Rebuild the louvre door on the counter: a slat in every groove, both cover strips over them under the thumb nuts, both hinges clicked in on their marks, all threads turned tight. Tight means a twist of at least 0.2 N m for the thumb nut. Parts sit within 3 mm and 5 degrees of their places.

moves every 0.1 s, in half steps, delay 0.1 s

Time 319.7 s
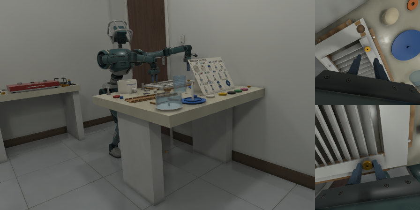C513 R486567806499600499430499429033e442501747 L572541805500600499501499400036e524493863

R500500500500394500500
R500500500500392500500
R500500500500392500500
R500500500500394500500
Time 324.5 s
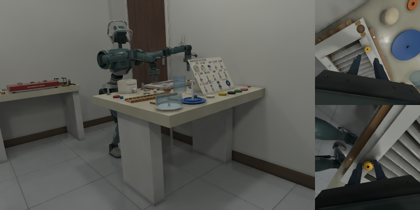C513 R486567807500600499600501506033e443496748 L572541805500600499501499400036e524493863

R501500499500394500500
R501500499500392500500
R500500500500392500500
R500500500500392500500
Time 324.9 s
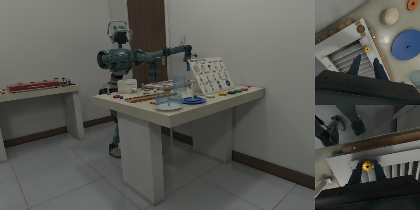C513 R486567806499600499568501574033e443497748 L572541805500600499501499400036e524493863

R500500500500392500500
R500500500501392499500
R500500500501392499500
R500500500500394500500
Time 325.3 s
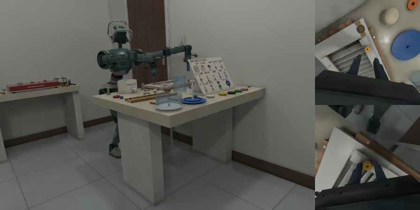C513 R486567806500600500497500600033e442498747 L572541805500600499501499400036e524493863

R500500500500392500500
R500500500500392500500
R500500500500392500500
R500500500500392500500
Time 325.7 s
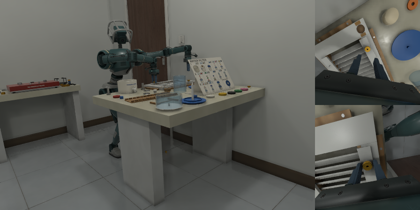C513 R486567806499600500428500569033e442499747 L572541805500600499501499400036e524493863

R500500500500392500500
R500500500500392500500
R500500500500392500500
R500500500501392499500
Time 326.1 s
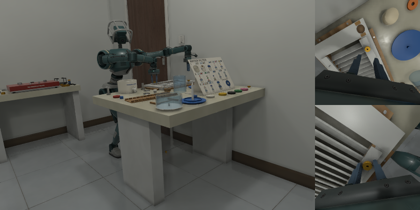C513 R486567806499600499400499499033e442500747 L572541805500600499501499400036e524493863

R500500500501392499500
R500500500500394500500
R500500500500392500500
R500500500500392500500
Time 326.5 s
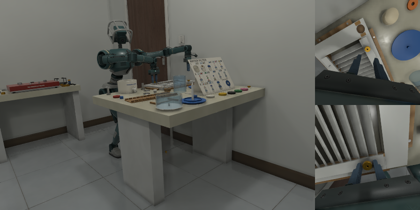C513 R486567806500600500429500430033e442501747 L572541805500600499501499400036e524493863

R500500500500392500500
R500500500500392500500
R500500500500392500500
R500500500500394500500
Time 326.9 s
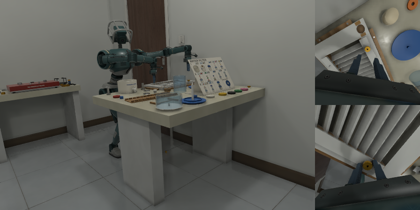C513 R486567806499600500499500400033e442501747 L572541805500600499501499400036e524493863

R500500500500406500500
R500500500500422500500
R500500500500454500500
hold
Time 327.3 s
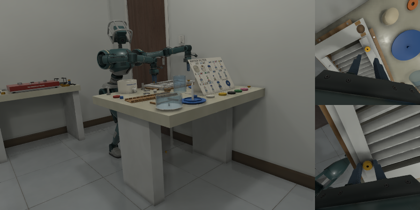C513 R486567806499600500558500419033e442502747 L572541805500600499501499400036e524493863

R500500500500498500500
hold
R500500500500504500467
R500500500500530500500
R500500500500560500500
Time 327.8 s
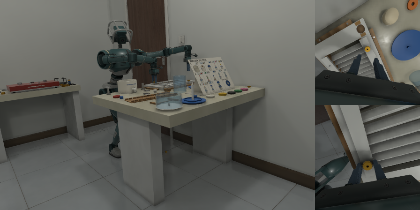C513 R486567806499600500560500420033e442502747 L572541805500600499501499400036e524493863

R500500500500586500500
R500500500500600500500
R500500500500606500500
R499500501500608500500
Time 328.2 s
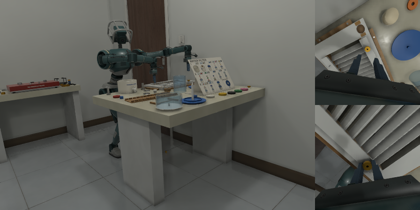C513 R486567806499600500509500400025e442502747 L572541805500600499501499400036e524493863

R499500501500610500500
R499500501499610501500
R499500501499608501500
R499500501500606500500
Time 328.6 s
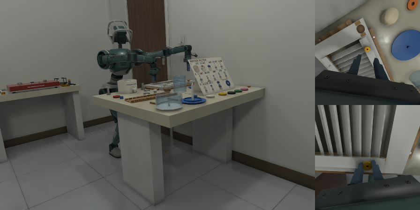C513 R486567806500600500436500423025e442501747 L572541805500600499501499400036e524493863

R499500501500606500500
R499500501500608500500
R499500501500608500500
R499500501500608500500
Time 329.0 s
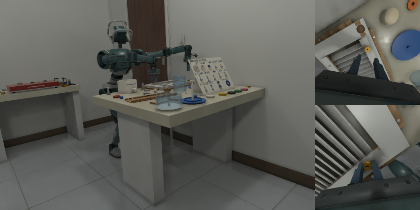C513 R486567806500600500401500490025e442500747 L572541805500600499501499400036e524493863

R499500501501608501500
R499500501501608501500
R499500501500608500500
R499500501499608501500
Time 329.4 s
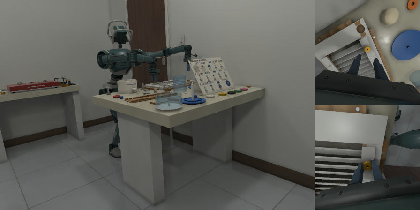C513 R486567806500600500422500562025e442500747 L572541805500600499501499400036e524493863

R499498501500608503500
R499498501501608501500
R499498501500608500500
R499498501500608500500
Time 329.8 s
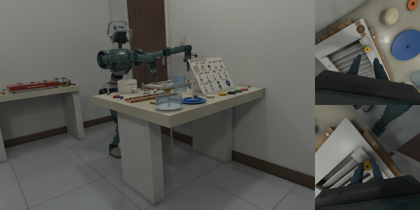C513 R486567806500600499488501599025e442499747 L572541805500600499501499400036e524493863

R499498501500608500500
R499498501500608500500
R499498501500608500500
R499498501501608501500
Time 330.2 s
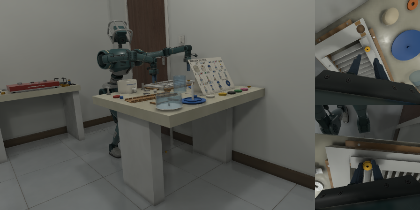C513 R486567806500600499561501579025e443498747 L572541805500600499501499400036e524493863

R499498501501608501500
R499498501500606500500
R499498501500596500500
R499498501500574500510
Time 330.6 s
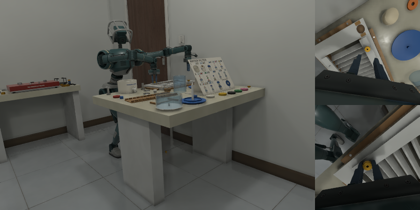C513 R486567806500600499599500515025e443496748 L572541805500600499501499400036e524493863

R499498501500516500509
R501500499500458500500
R501500499500418500500
R501500499500400500500
